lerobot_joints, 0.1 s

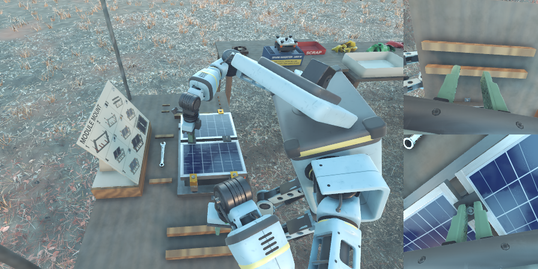R joints 134 27 -109 94 104 -78 74, 530 -120 927, 0 0 -100, -19 -98 0, 12. L joints 98 73 -51 132 99 -108 -31, 365 331 989, 1 0 -100, 100 1 1, 34. Torso joints 386. Base. Camera 405 607 1643, 8 -72 -69, -99 -10 0
{"right_j1.pos": 134.3, "right_j2.pos": 26.7, "right_j3.pos": -108.7, "right_j4.pos": 93.8, "right_j5.pos": 103.7, "right_j6.pos": -78.0, "right_j7.pos": 74.4, "right_grip.pos": 11, "left_j1.pos": 98.4, "left_j2.pos": 73.1, "left_j3.pos": -50.6, "left_j4.pos": 132.1, "left_j5.pos": 98.9, "left_j6.pos": -108.2, "left_j7.pos": -31.2, "left_grip.pos": 31, "t1.pos": 385.9, "forward.pos": 0.0, "left.pos": 0.0, "turn_left.pos": 0.0}

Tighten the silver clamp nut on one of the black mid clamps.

{"right_j1.pos": 136.5, "right_j2.pos": 26.0, "right_j3.pos": -111.4, "right_j4.pos": 93.5, "right_j5.pos": 105.7, "right_j6.pos": -76.1, "right_j7.pos": 102.2, "right_grip.pos": 6, "left_j1.pos": 98.6, "left_j2.pos": 73.0, "left_j3.pos": -50.5, "left_j4.pos": 132.0, "left_j5.pos": 99.1, "left_j6.pos": -108.3, "left_j7.pos": -31.2, "left_grip.pos": 31, "t1.pos": 384.7, "forward.pos": 0.1, "left.pos": -0.2, "turn_left.pos": 0.0}
